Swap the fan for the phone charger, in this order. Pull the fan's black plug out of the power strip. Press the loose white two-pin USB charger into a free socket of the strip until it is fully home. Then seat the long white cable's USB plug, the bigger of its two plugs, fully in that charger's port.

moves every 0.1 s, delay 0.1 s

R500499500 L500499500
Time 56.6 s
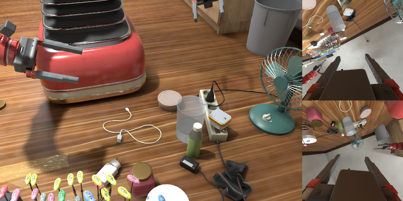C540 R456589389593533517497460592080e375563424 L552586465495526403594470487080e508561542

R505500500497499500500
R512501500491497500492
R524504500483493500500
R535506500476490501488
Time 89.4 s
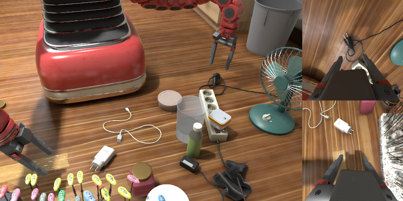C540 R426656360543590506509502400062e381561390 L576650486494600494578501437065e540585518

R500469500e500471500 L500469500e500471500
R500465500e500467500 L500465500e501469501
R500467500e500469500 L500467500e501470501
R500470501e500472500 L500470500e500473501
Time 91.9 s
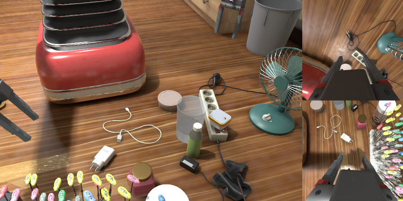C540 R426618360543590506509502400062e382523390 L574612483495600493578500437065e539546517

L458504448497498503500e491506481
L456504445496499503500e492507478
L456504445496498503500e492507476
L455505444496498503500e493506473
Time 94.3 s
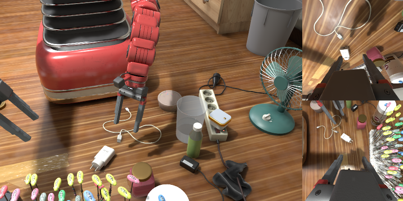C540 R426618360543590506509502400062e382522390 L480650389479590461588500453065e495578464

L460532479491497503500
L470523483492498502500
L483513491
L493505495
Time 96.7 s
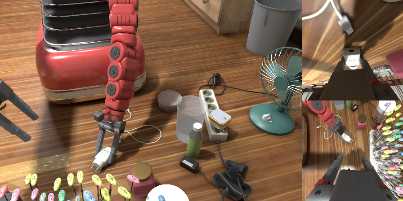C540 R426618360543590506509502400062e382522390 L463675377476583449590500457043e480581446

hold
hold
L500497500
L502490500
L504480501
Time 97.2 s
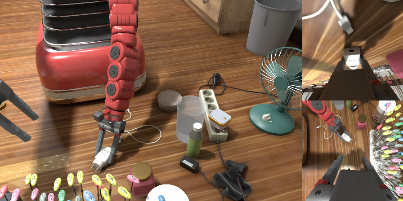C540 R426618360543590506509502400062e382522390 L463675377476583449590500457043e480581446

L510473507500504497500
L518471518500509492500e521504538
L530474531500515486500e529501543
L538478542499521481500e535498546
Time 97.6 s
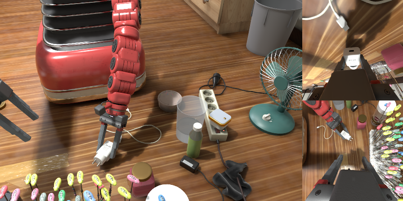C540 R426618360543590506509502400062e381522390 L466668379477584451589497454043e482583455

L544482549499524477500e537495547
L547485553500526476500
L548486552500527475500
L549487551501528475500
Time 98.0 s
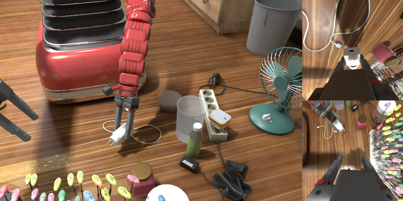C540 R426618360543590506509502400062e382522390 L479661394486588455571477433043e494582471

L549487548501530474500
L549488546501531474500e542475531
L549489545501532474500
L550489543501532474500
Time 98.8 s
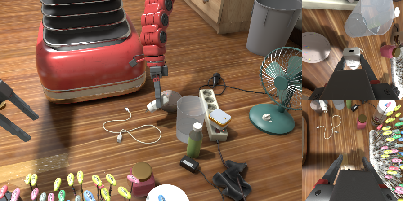C540 R426618360543590506509502400062e382522390 L512653425511590458489459409043e519565494

L559492521498522467500e497507537
L562492514496517464500e492516534
L564491507494515462500
L565491504493513461500
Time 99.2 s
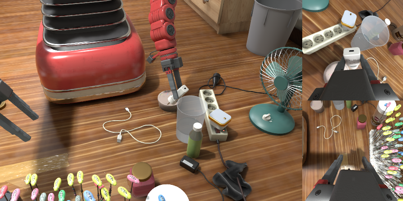C540 R426618360543590506509502400062e382522390 L531650433530582452451470418043e520566506

L563491503493513463500e480533524
L556493504494512465500e485530516
L543498504496509474500e494522506
L531503502498506484500
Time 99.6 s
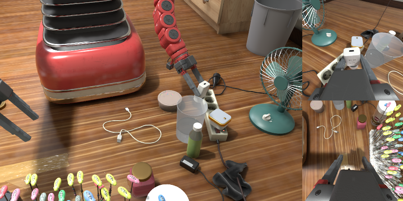C540 R426618360543590506509502400062e382522390 L553647435553560440430491429043e514575515

L523506501
L520507500
L514506501500500499500
hold
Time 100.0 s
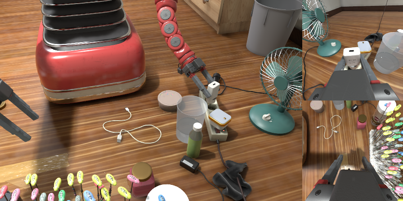C540 R426618360543590506509502400062e382522390 L563649435558551436426500433043e515579514

hold
hold
hold
L500500500
L500502501
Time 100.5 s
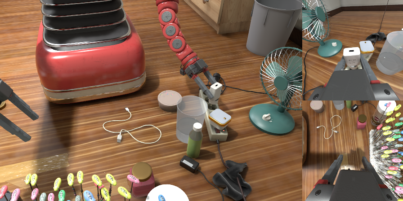C540 R426618360543590506509502400062e382522390 L565650436558550436426500433043e516579513

L500504502499499500500
L500505502
L500506502
L500507501
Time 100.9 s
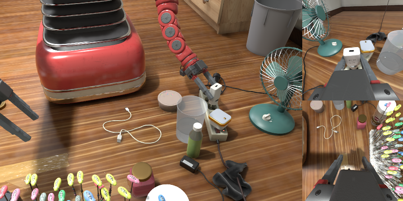C540 R426618360543590506509502400062e382522390 L565651436558550436426500432043e516580512

L499507500
L499506499
L500506499
L501506500
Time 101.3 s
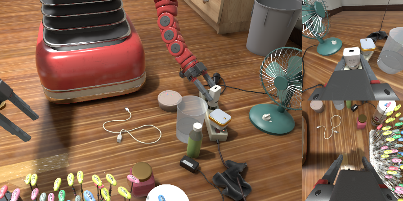C540 R426618360543590506509502400062e382522390 L565654436559550436426500432043e515582511

L501506501
L500506501
L499505501
L499505501
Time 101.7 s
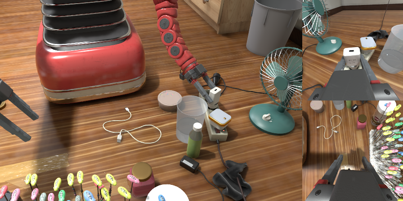C540 R426618360543590506509502400062e382522390 L565656436559550436426500432043e515583509

L500505500
L500505500
L501504500
L501504501
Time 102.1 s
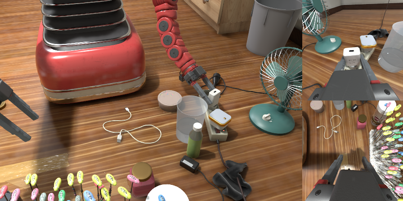C540 R426618360543590506509502400062e382522390 L564658436558550436426499432043e515584508

L501505500
L501506500
L500506500
L500505500
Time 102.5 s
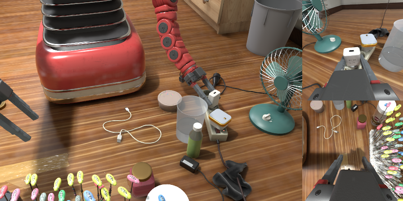C540 R426618360543590506509502400062e382523390 L565660436558550436426500433043e515585507

L500505500
L500506500
L500506500
L500507500
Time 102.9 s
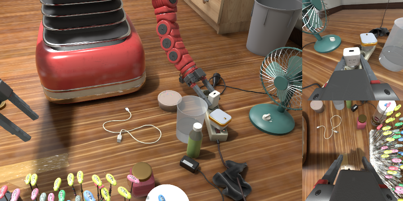C540 R426618360543590506509502400062e382523390 L565660436558549436426500433043e514585506

L500508500501499501500
hold
L500507500
L500507500
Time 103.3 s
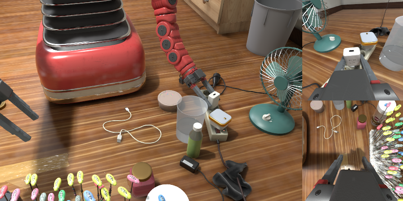C540 R426618360543590506509502400062e382523390 L565662436559550436426500433043e514586505

L500507500
L500500500
hold
hold
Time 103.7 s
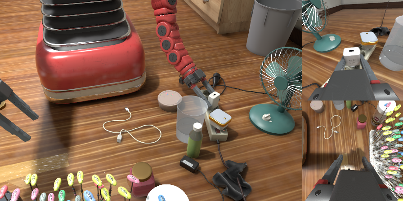C540 R426618360543590506509502400062e382523390 L565662436558550436426500433043e514586505

L500500500500500500500
hold
hold
L500499500
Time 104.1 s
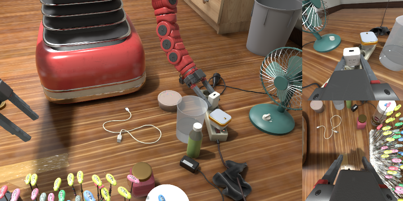C540 R426618360543590506509502400062e382522390 L565662436558550436426500433043e514586505

hold
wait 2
R500499500500500500518 L500499500500500500519
hold
hold
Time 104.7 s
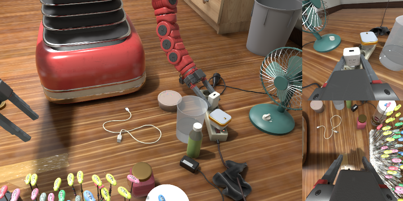C540 R426618360543590506509502400070e382522390 L565662436558550436426500433054e514586505

hold
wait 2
L499496502500499501500
L497488505501499502500
L493478509502500502500
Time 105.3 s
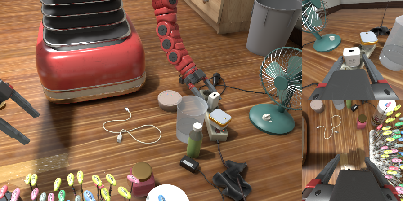C540 R426618360543590506509502400080e382522390 L565662436558550436426500433062e514585505

L489468511503501503500
L484465513504500506497
L474470509503497513497
L462479501502493521500
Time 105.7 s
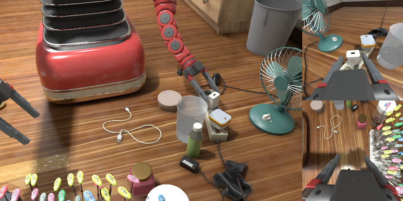C540 R426618360543590506509502400080e382523390 L562653440557555439427500431062e514580515

L450491496502490529500
L441500493502487535495
L437504494503485537500
L436505493503485538496e508478478
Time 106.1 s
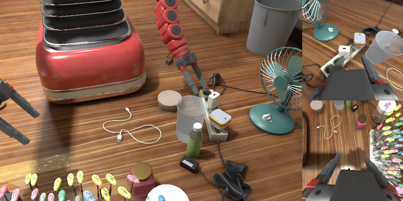C540 R426618360543590506509502400080e382523390 L548648439546571446438481424054e518569515

L437505490503485538500e502488480
L441505488503482537497e495500482
L445505484502477533500e485513483
L449505481503471528497e475523480
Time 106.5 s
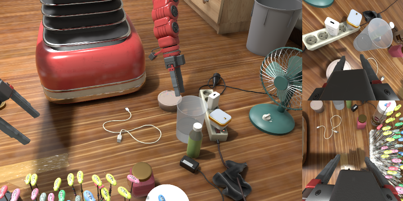C540 R426618360543590506509502400080e382523390 L528650436521586454466462414047e519564509

L453507480504468524500
L456508478505467522497
L458510478505466522500
L458510476505466522497
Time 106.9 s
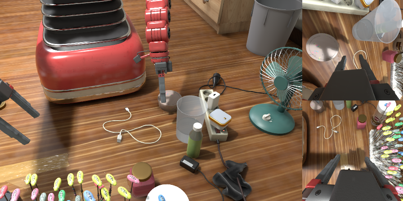C540 R426618360543590506509502400080e382522390 L512653429509592462511461408041e509573502

L458510477505466522500e463520467
L459510475504466521500
L459511476504466521500
L460511474503465520496
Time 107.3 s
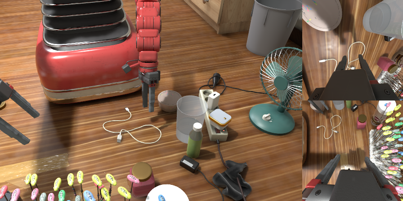C540 R426618360543590506509502400080e382522390 L498657421499595468554474420038e496581491

L460513473502464518500e470509473
L460515473501463516500e477507476
L461515471499463515500e481506477
L464515474499465514500e482505480
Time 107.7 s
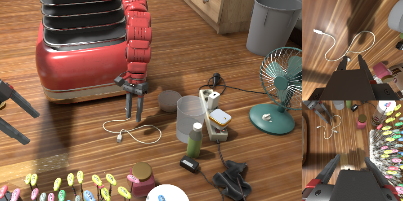C540 R426618360543590506509502400080e382523390 L485662411491594468586491450034e486584481

L472513479499472511500e485504484
L480509486499480508497e488503488
L489503491499489505497
L496501498500495502497
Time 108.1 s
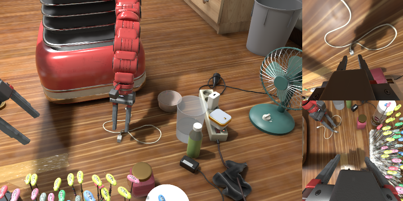C540 R426618360543590506509502400080e382522390 L474667403490593464598504483034e480586474

hold
hold
hold
hold
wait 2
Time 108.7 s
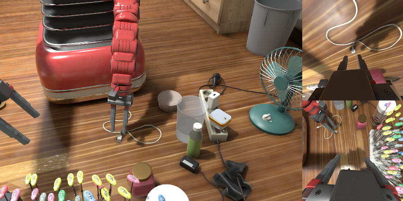C540 R426618360543590506509502400080e382522390 L473667402490593464599506487031e479586474

hold
L501500500
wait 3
L501506501
L501513501
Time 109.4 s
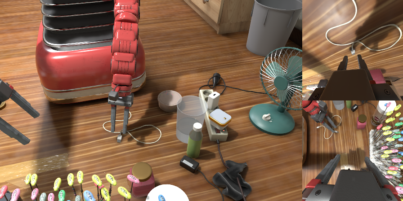C540 R426618360543590506509502400080e382522390 L473667402490593464599506487031e479586474

L501517501e495504495
L501514499e494503495
L500512500e494502495
L500510500e495501495
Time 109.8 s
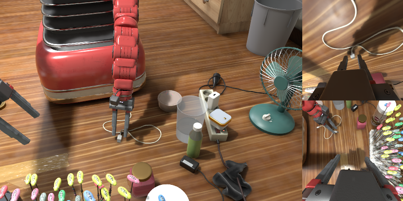C540 R426618360543590506509502400080e382522390 L474672403490593464599506487031e479587472

L500506499
L500502499499500500469
hold
hold
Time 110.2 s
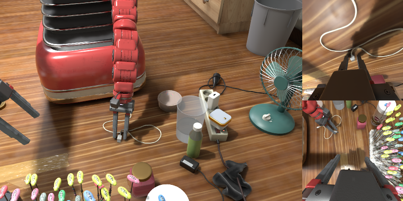C540 R426618360543590506509502400080e382522390 L474675402490592463599505487020e477587471

hold
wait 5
L500500500
Le506500499
hold
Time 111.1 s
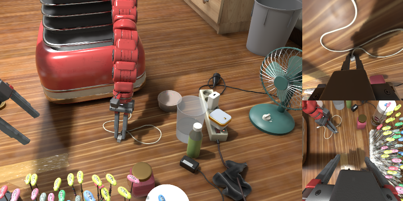C540 R426618360543590506509502400080e382522390 L474675403490592463599505487016e477587471

L501495500e509499501
L502486501e504498505
L506476502500502499500
L511469504499504498500
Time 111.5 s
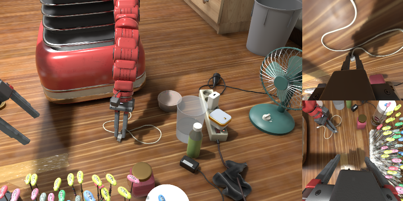C540 R426618360543590506509502400080e382522390 L474673403490593464599506487016e479587472

L518469508499511495500
L525471514499520491500e519494519
L531475520499529487500e528493520
L535476522498535485500
